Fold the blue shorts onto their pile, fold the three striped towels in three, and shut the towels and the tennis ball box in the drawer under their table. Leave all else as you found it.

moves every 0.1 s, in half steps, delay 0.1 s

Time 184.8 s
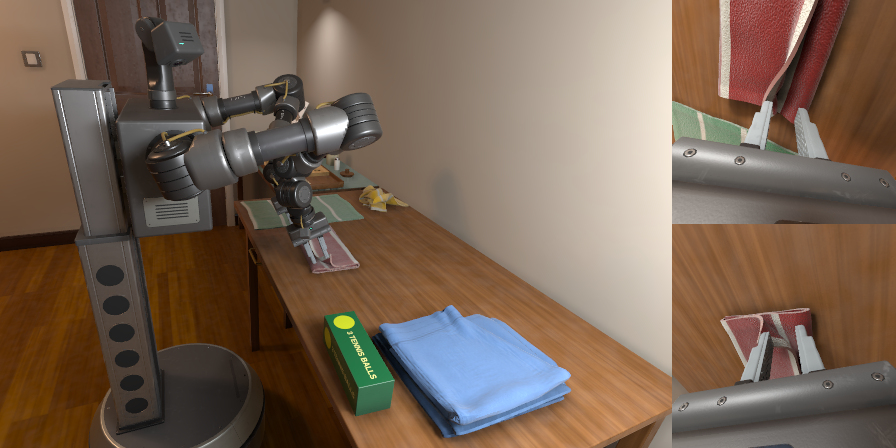C523 R494635500530595510410532471032e511530462 L476635554530595510410532470032e461532595

R492448499492500523500 L494448497490500523500
R498448502493500519500 L498450500493500519500e474456524
R500458502496500513500 L498460500496500513500e482466513
R502478498 L500476500
R500494498500500502500 L502492500500500502500
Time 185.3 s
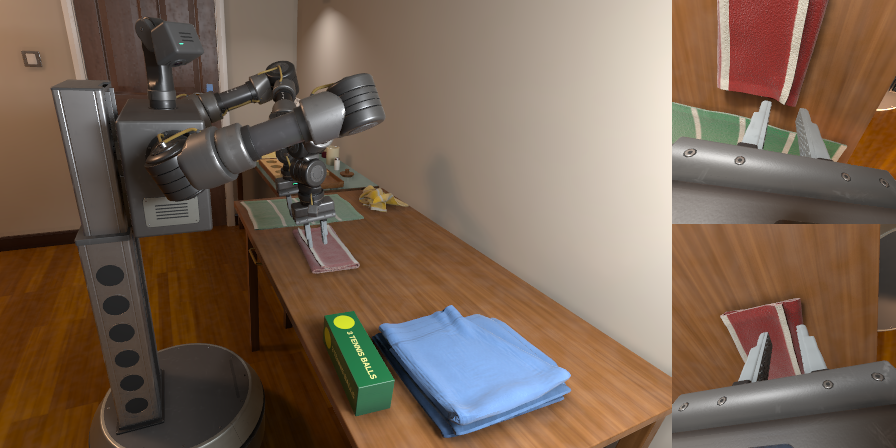C523 R493623500514599505406514470032e509522452 L475623553514599505406514469032e455523601

R500500500
hold
hold
hold
R485504520500506502500 L494504521500506502500
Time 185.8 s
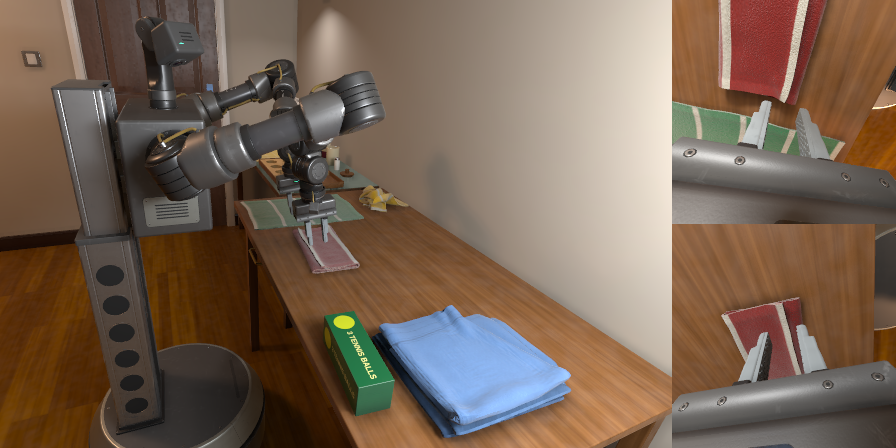C523 R493623500513599505406514470032e509522452 L475623553513599505406514469032e455524601

R465510541499512506500 L489508545499512504500
R447514566499518508500e486502589 L482514572499518508500
R434516580499522508500 L478516588499522508497
R428516583499524508500 L475516593499524508500
R428516583498524510497 L475516591498526510500
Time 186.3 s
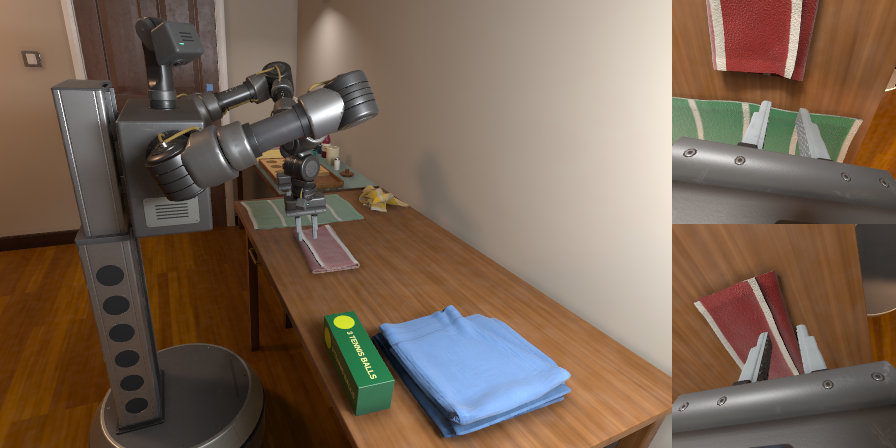C523 R481626514508600502402508484032e505524475 L472626569509600502402509483032e447527620

R430516582498524510500 L475518589498526510500e446514572
R433516578498524510500 L478516588498524510500e448510558
R442514568501520508500 L482512574499520508500
R457510550501514506500 L485510554501514504500
R478504525 L492504527502508502500
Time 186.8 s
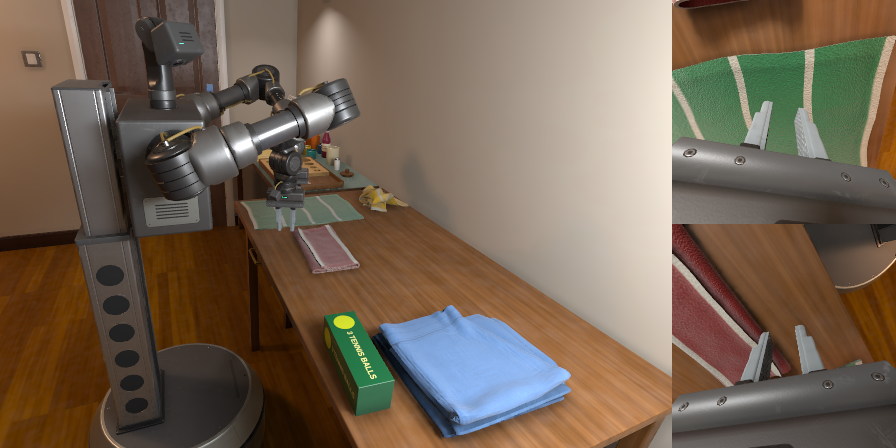C523 R466630534501600500400501503029e499529493 L467630590501600500400501503029e436530634

R493502505
hold
hold
B500500501
B500500508
